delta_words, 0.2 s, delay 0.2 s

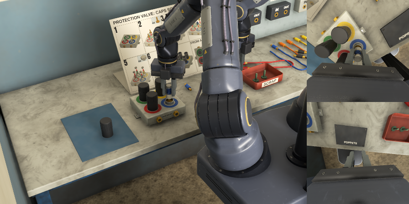R 254 706 1192, 0 100 0, 79 1 61, 24. L 14 771 1163, 0 100 0, 96 0 -28, 23. Base. Camera 860, -3 57 82, 100 5 0

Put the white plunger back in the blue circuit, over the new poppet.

L down 11 close 23
